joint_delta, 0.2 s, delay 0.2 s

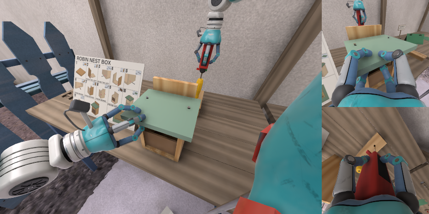R joints 63 93 -82 86 -77 68 -22, 407 -587 1102, 2 0 -100, -91 -42 -2, 34, tips 0 -24 122, 22 0 122, 0 23 122, -25 0 122. L joints 65 15 -107 78 -127 -37 -32, 334 -156 1046, -11 -99 -1, -71 7 71, 17, tips 0 18 121, 19 0 122, 0 -13 123, -13 0 122. Torso joints 642. Base. Head -42 38. Camera 141 -58 1248, 59 -53 -62, -67 -74 0

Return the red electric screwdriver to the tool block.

R490493498497497487501485t500539469i453499451m503452451r550499449 L497500501499500495500485t500464467i454500447m500544442r543500444 B500500500
